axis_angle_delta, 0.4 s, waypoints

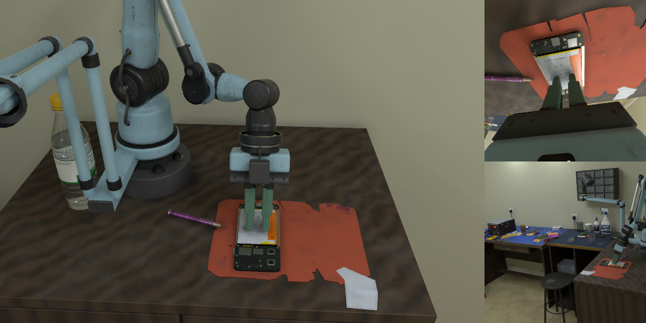R 219 -161 26, 0 -34 -94, 100 0 0, 17. Camera 224 -738 519, -5 84 -54, 100 5 0

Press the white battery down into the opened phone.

position: 0.0 0.0 0.7; rotation: 0.14 0.96 0.26 0.1
